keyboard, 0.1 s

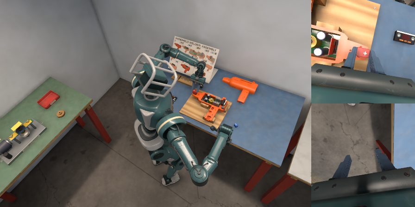R 260 1314 605, 0 100 0, 56 0 83, 64. L 151 1369 1131, -25 89 -38, -83 0 55, 32. Base. Camera 1471, -10 80 60, 99 12 0

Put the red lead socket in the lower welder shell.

L> d1 f3 x32
